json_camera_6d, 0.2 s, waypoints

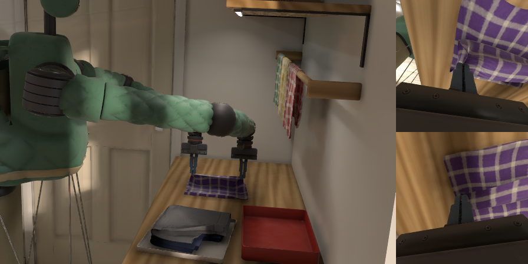R 194 189 2037, -6 100 3, -100 -7 7, 2. L -22 170 2056, -7 100 -4, 100 6 -7, 2. Base. Camera 1529, 5 -97 -23
{"right": {"position": [0.194, 0.189, 2.037], "rotation": [-0.068, 0.022, -0.997, -0.996, -0.065, 0.067], "gripper": 0.002}, "left": {"position": [-0.022, 0.170, 2.056], "rotation": [0.067, 0.040, 0.997, 0.995, 0.065, -0.069], "gripper": 0.002}, "base": [0.000, 0.000, 0.000]}

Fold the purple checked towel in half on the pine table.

{"right": {"position": [0.194, 0.205, 2.057], "rotation": [-0.067, -0.027, -0.997, -0.996, -0.062, 0.068], "gripper": 0.000}, "left": {"position": [-0.022, 0.187, 2.078], "rotation": [0.063, 0.097, 0.993, 0.995, 0.065, -0.070], "gripper": 0.000}, "base": [0.000, 0.000, 0.000]}
